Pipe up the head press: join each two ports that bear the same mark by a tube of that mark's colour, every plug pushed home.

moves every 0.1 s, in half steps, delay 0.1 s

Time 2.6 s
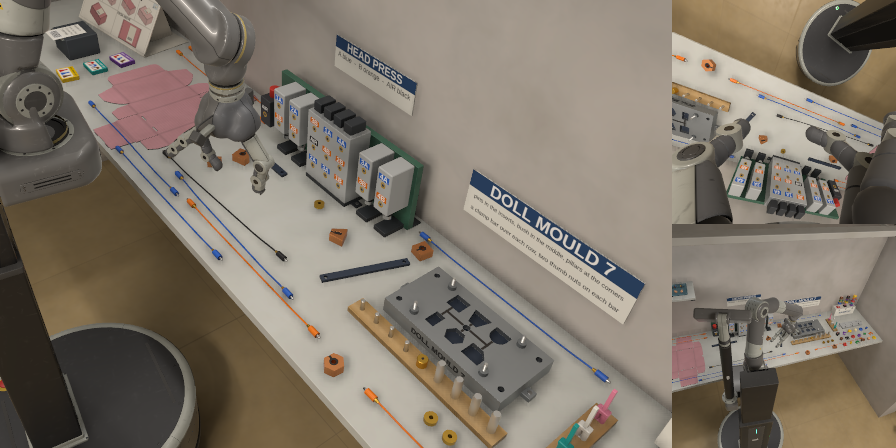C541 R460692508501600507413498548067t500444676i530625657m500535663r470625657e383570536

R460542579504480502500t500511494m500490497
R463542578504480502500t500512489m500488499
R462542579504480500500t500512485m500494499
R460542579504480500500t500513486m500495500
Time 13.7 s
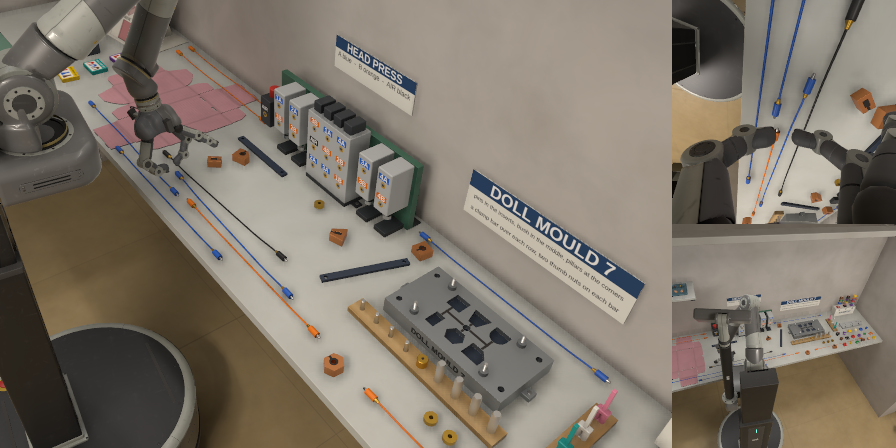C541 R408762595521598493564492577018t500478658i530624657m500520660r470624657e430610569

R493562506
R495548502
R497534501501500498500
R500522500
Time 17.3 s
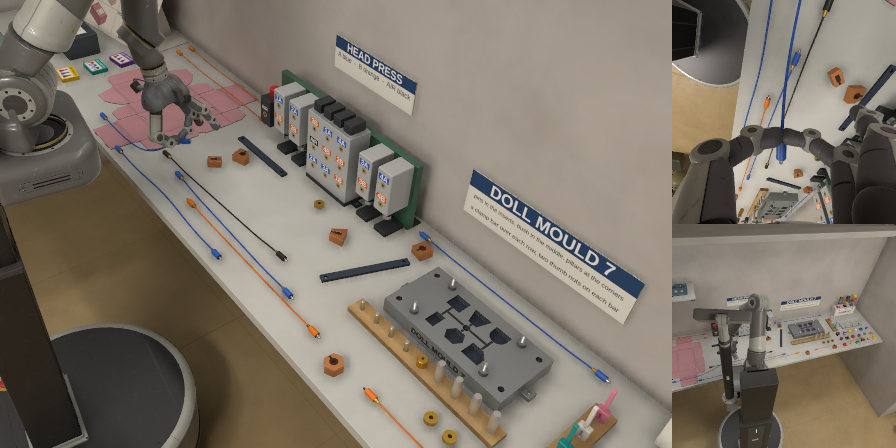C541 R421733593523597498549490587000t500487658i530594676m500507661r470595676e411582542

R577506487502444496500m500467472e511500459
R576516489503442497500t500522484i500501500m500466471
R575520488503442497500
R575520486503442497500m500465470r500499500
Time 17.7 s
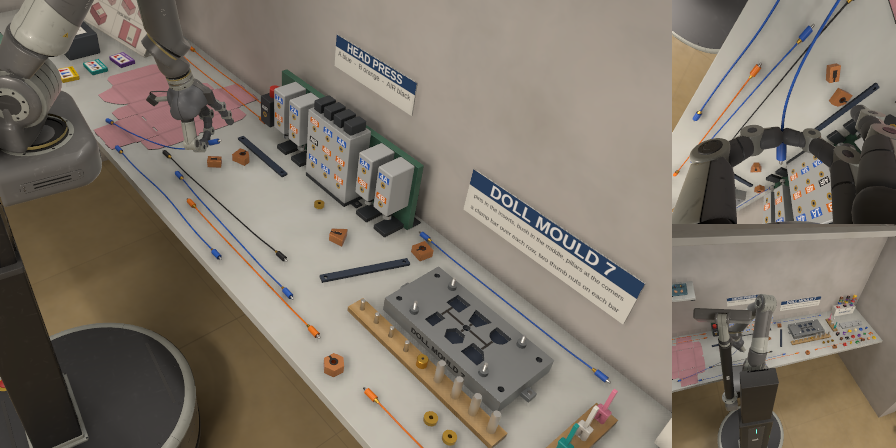C541 R437736591523597510507488599000t500487658i530596676m500507661r470596675e416584533

R575520488503442497500
R563516490503452497500
R551512493503462499500e522516479
R545510495503466499500e524520475
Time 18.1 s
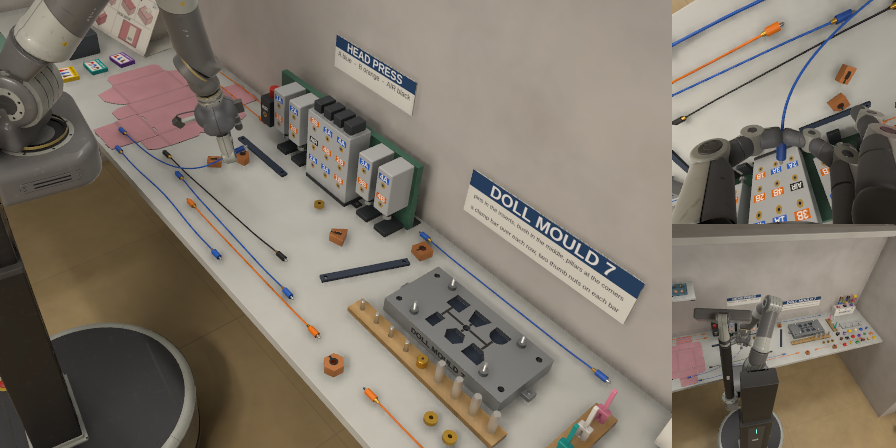C541 R451740589518596520471485594000t500487658i530596676m500507661r470595676e422588527

R549516497503466499500e538536455
R555522497504464500500e554556438
R560526502504464500500e559568432
R565542515503470499500e566584452
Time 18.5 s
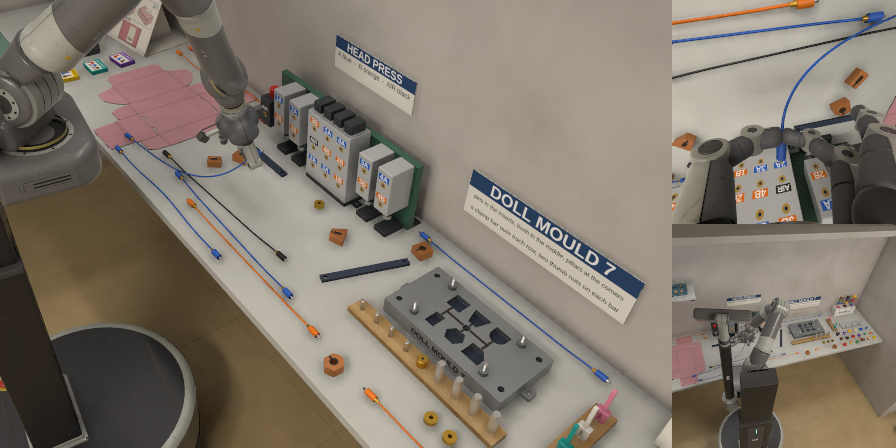C541 R463744589512596527447483583000t500487658i530596676m500507661r470595676e433600514

R570560530500478500500e569596481
R571574543500486500500e565596515
R567578548
R560568547
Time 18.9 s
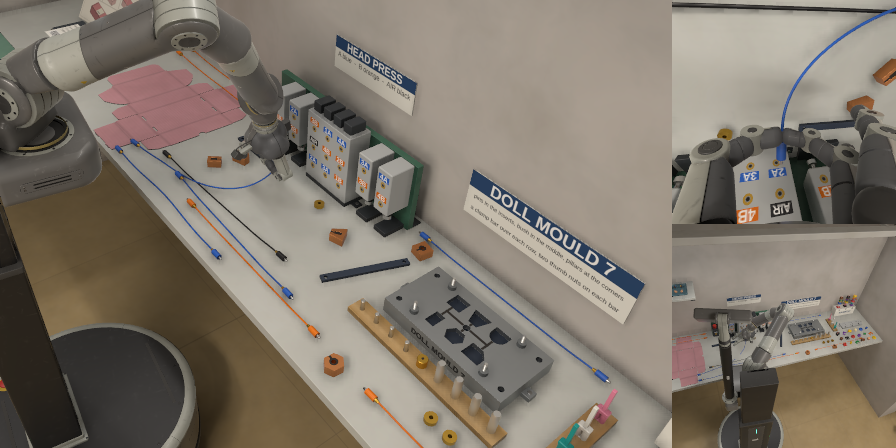C541 R478760597507596528438482576000t500487658i530596676m500507661r470595676e448621515

R553554544
R543532536
R534512527
R519500517i500498500m500466471r500499501
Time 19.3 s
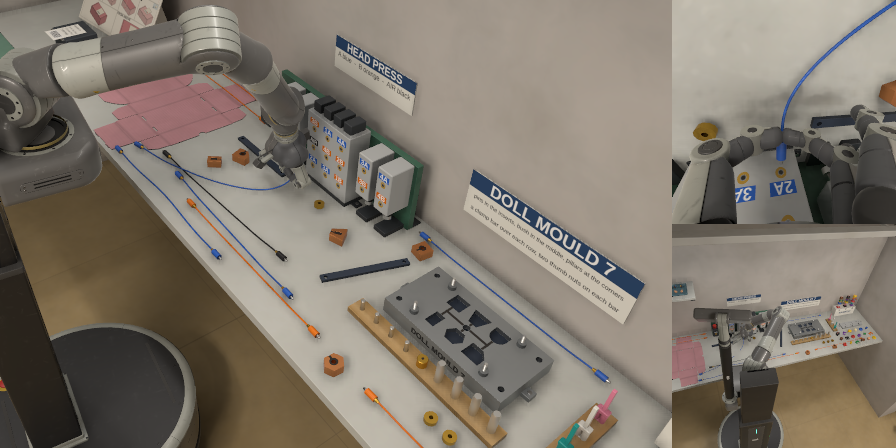C541 R488768605508596528438482576000t500487658i530596676m500507661r470595676e453633521

R506498507t500520487i500496502m500470476r500497502
Rt500516489i500493503m500474481r500493503
R500498500t500513492i500493503m500479486r500493503
Rt500512493i500506497m500481488r500506497
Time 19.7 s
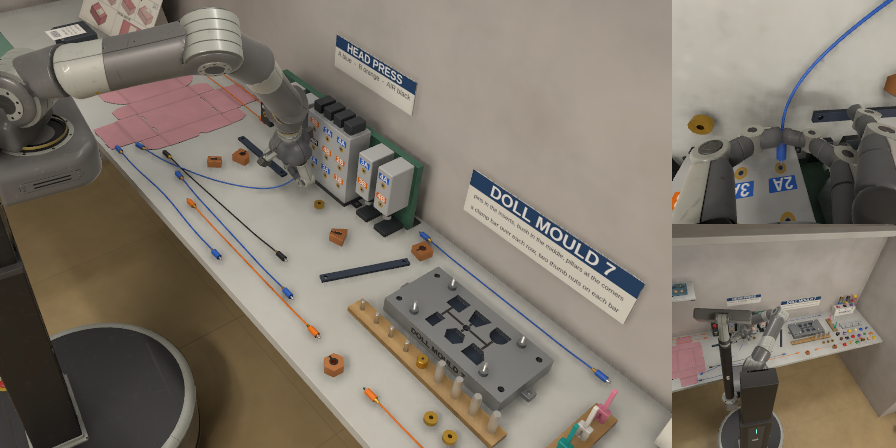C541 R489768606508596528438483576000t500487659i530590678m500507661r470589678e453633522

Ri500521489r500520490
Rm500481487r500521489
Ri500521487r500521488
Rt500512492i500519486r500518487
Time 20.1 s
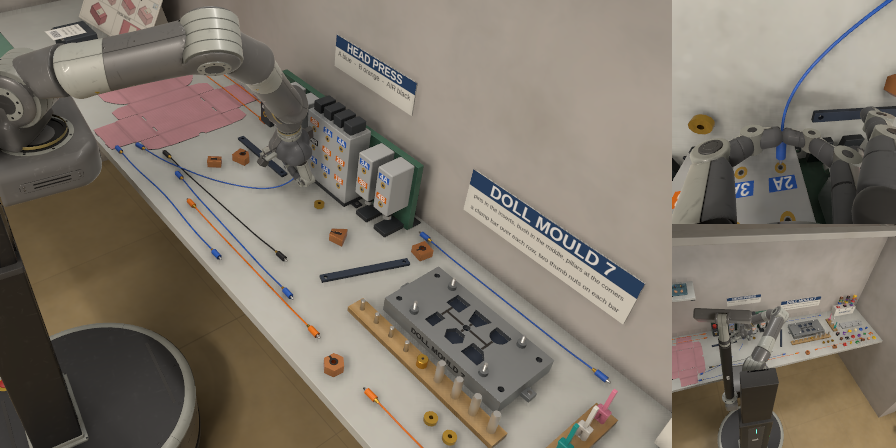C541 R489768606508596528438483576000t500487659i530610668m500507661r470610668e453633522

Ri500515488r500515489
Ri500511491r500511491
hold
hold
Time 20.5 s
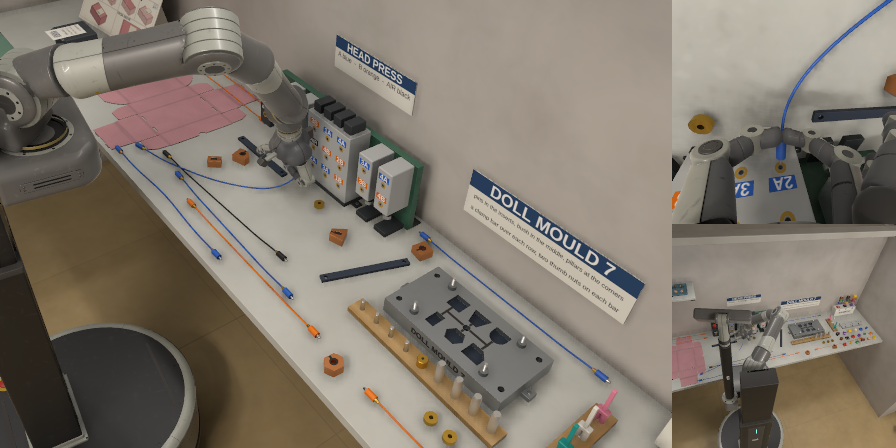C541 R489768606508596528438483576000t500486659i530626655m500507661r470626656e453633522

hold
hold
R508502506500498500500
R514502513
R514502513
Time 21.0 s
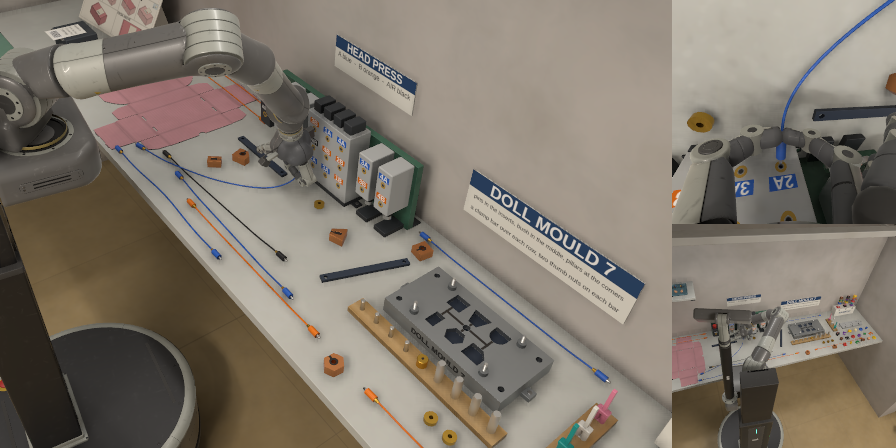C541 R490768607508596528437483576000t500486659i530626655m500507661r470626656e454634522

R509500508
R507498505
R508498506
R507494505
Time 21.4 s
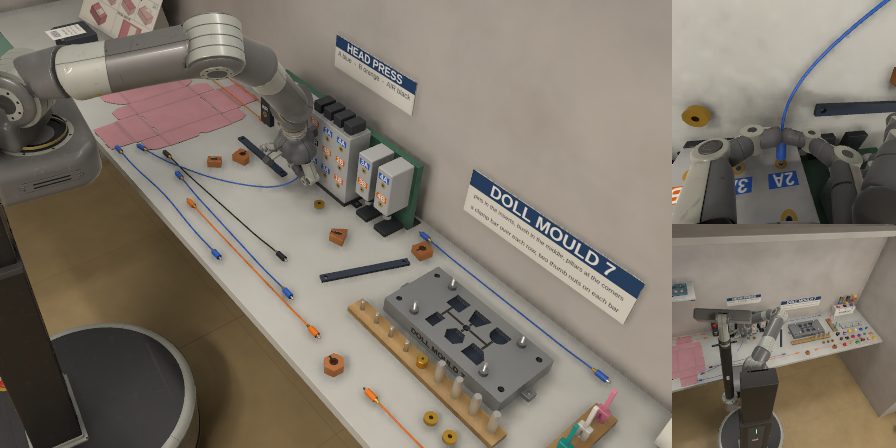C541 R492768608508596528437483576000t500486659i530626655m500507661r470626656e454636523

R505490504
R504486502
R506484502
R506482501
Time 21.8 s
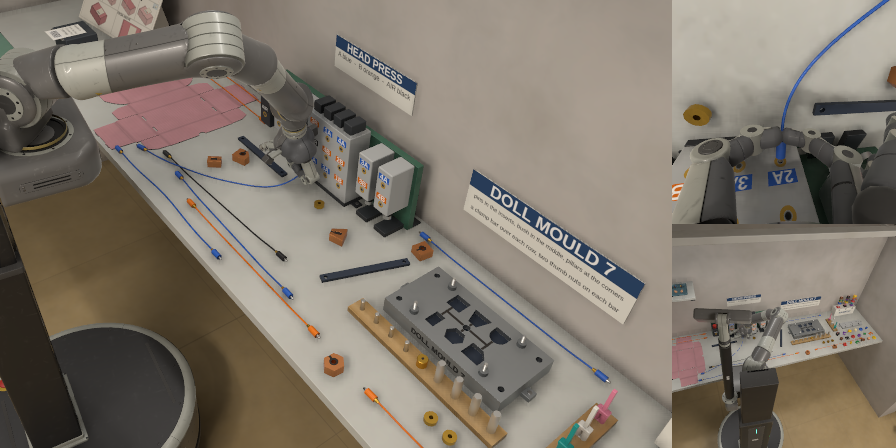C541 R491767608508596528437483576000t500486659i530626655m500507662r470626656e454634523

R506482501
R507482503
R507484503
R510486507
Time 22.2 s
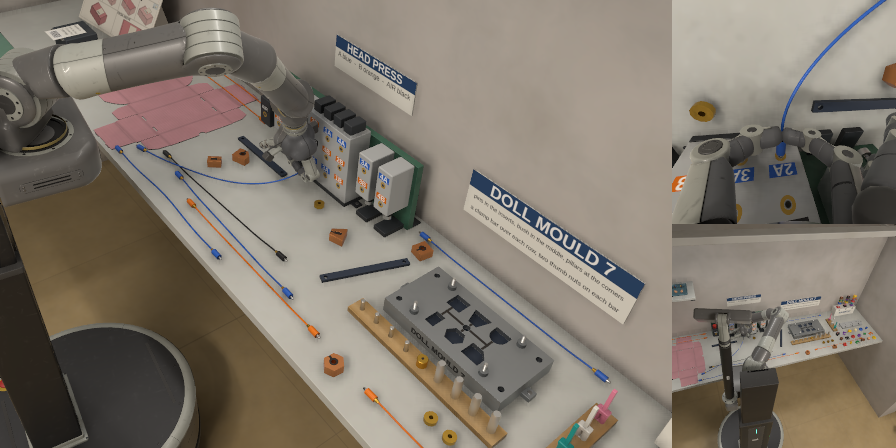C541 R492764608507596528437483576000t500486660i530626655m500507662r470626656e453633522

R512490507
R515490511
R519490512
R520490515
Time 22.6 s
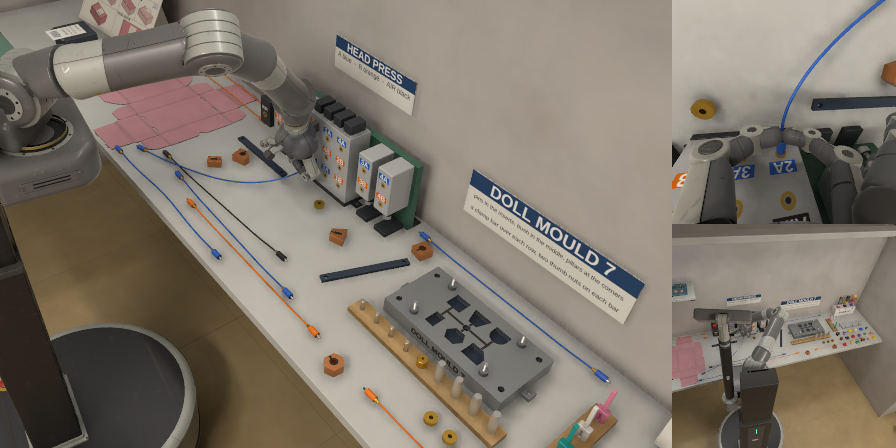C541 R492764608507596527438483576000t500486660i530626655m500507662r470626656e453634522

R522490516
R518492514
R520492515
hold
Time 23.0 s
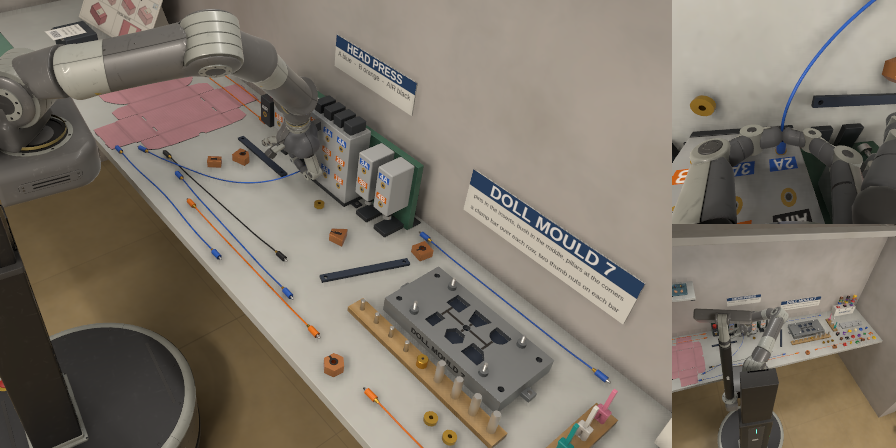C541 R493764609507596527438483576000t500486660i530626655m500507662r470626656e453634523

hold
R510494507
R501496498e498494490
R499496497e498496488
R499496497
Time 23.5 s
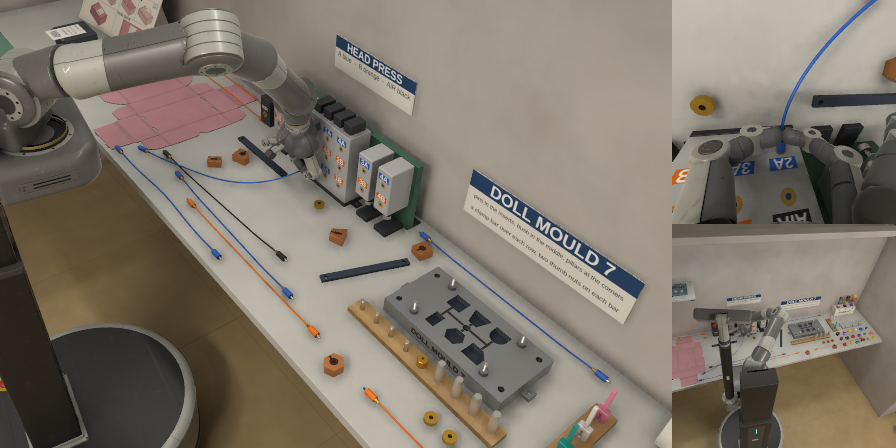C541 R493764608508596528437483576000t500486660i530626655m500507662r470626656e453634521

hold
hold
Rt500497498i500498502m500509498r500499501
Rt500487499m500519497
Rt500485498m500522496
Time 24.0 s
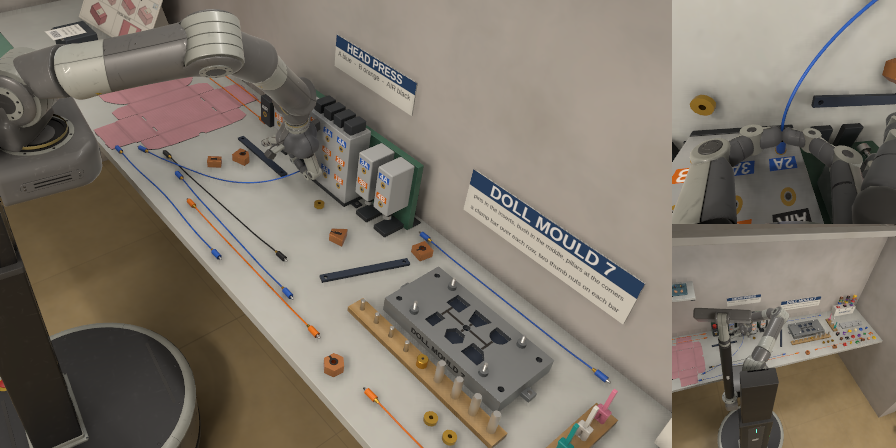C541 R493764608508596528437483576000t500485659i530626656m500509661r470626656e453633521

R498500499t500489499m500515499r500499501
Rt500496500m500503501
hold
Rt500501500m500496501
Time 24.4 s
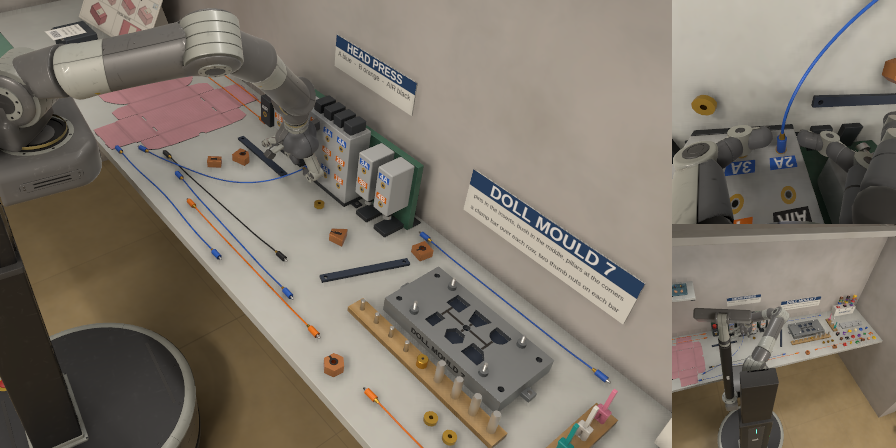C541 R493763608508596528437483576029t500473658i530624657m500526659r470625657e453633521

hold
R499496497t500501500
R498490495
R494486493
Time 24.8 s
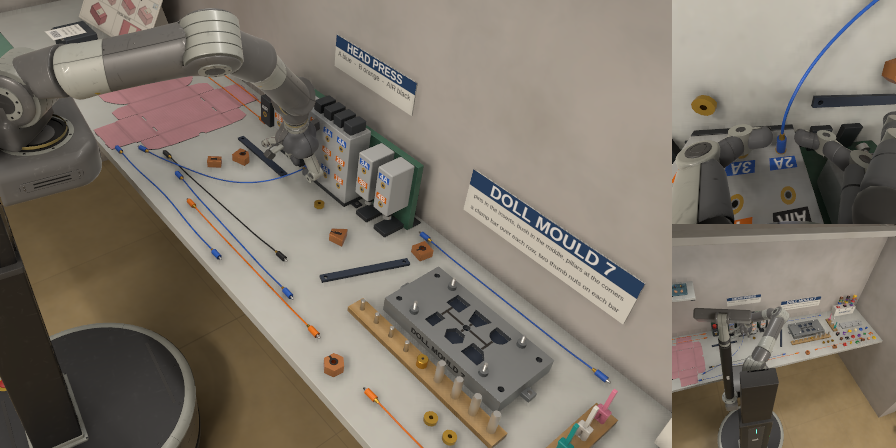C541 R492763608508596528437483576025t500474658i530624657m500523660r470625657e453632520

R489484489
R485480485
R478478480
R471478477500498500500
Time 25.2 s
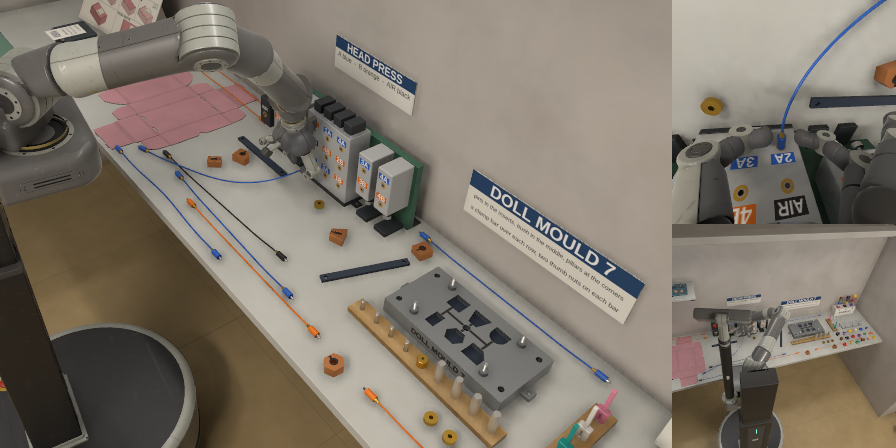C541 R490759605508595529437483576025t500475658i530624657m500523660r470625657e451627518

R461480475500496500500
R453478473500494500500
R446478473500494500500
R440484483497490501500
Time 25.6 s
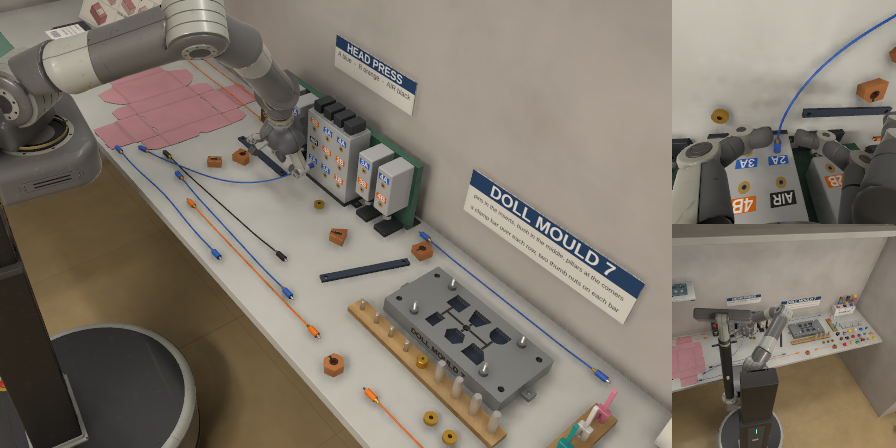C541 R481754599508595529435483574025t500475658i530624657m500523660r470625657e446618514

R435492499497484501500e487478499
R433496510498480499500e491484507
R434496511496480498500
R434496513496478500500
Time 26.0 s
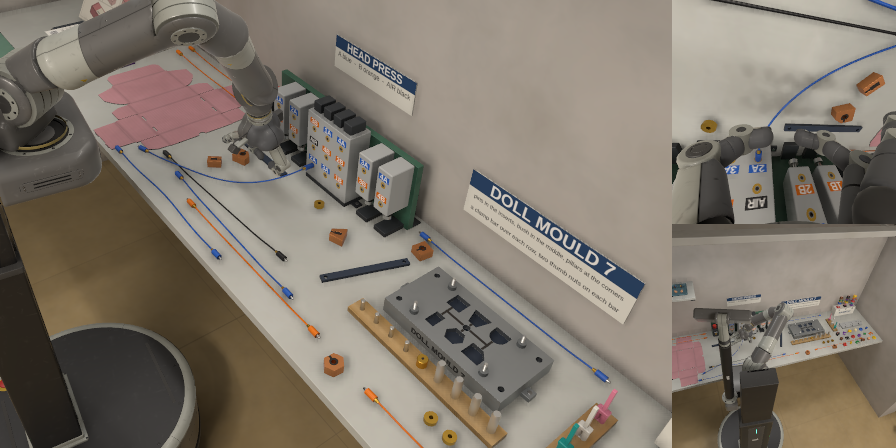C541 R466752599505596528426485566025t500475658i530624657m500523660r470625657e443613516

R433498515497478501500
R435498516498478499500
R435498516498478499500
R432498517498478499500
